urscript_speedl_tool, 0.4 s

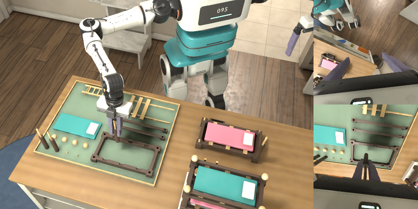R -167 1085 681, -6 98 -17, 96 1 -30, 19. L 614 901 976, 0 100 0, 95 0 31, 128. Base. Camera 1235, 0 80 60, 100 0 0

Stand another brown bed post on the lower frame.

speedl(in_tool([0.079, 0.218, -0.048, -0.08, 0.01, -0.42]), a=5) # right
rq_move(238) # right
speedl(in_tool([0.000, 0.000, 0.000, 0.00, 0.00, 0.00]), a=5) # left
rq_move(0) # left
set_base([0.000, 0.000, 0.000])
